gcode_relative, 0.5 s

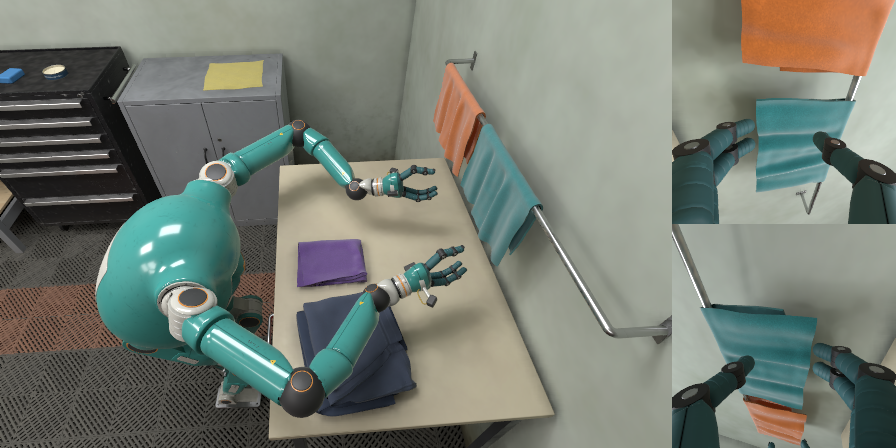R 761 -145 1023, 93 27 24, 24 1 -97, 64, tips 0 -41 145, 12 39 147, -12 40 147. L 762 148 1031, 95 -20 25, -25 1 97, 63, tips 0 41 145, 12 -40 147, -12 -40 147. Base. Camera 406 -705 1802, 5 67 -74, 100 -8 0

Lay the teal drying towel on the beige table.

T1 G91 G1 X38.8 Y4.6 Z-10.0 A0.4 B-5.0 C0.0 S64.2
T2 G91 G1 X40.5 Y-6.8 Z-6.4 A-0.1 B-4.8 C0.0 S63.5
